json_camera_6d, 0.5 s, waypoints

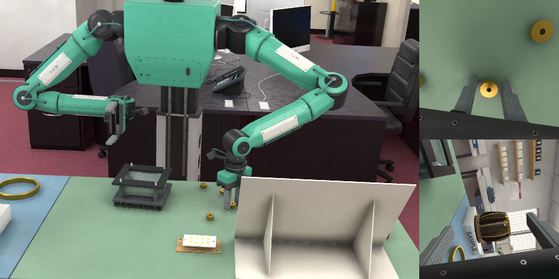R -344 -46 1845, -13 35 -93, 4 -93 -36, 110. L 72 205 1702, -5 93 36, 72 -22 66, 36. Base. Camera 805, 4 -93 -35
{"right": {"position": [-0.344, -0.046, 1.845], "rotation": [0.991, 0.086, -0.104, 0.044, -0.934, -0.355], "gripper": 0.110}, "left": {"position": [0.072, 0.205, 1.702], "rotation": [-0.688, -0.296, 0.662, 0.724, -0.216, 0.655], "gripper": 0.036}, "base": [0.000, 0.000, 0.000]}

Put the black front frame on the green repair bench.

{"right": {"position": [-0.344, -0.046, 1.845], "rotation": [0.991, 0.086, -0.101, 0.045, -0.934, -0.355], "gripper": 0.110}, "left": {"position": [0.040, 0.166, 1.690], "rotation": [-0.562, -0.329, 0.759, 0.826, -0.167, 0.539], "gripper": 0.040}, "base": [0.000, 0.000, 0.000]}
